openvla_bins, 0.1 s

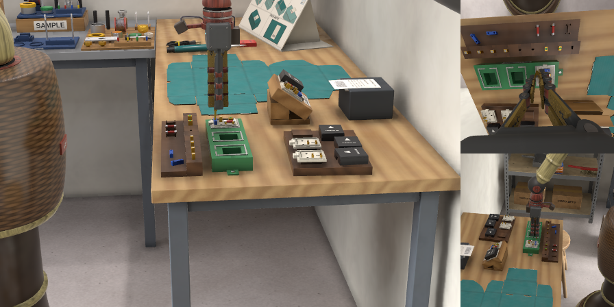R -26 -120 1713, 0 94 35, -8 -35 93, 8. Base. Camera 603, -1 -93 -36

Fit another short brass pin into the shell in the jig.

130 127 130 128 128 128 0 128 128 128
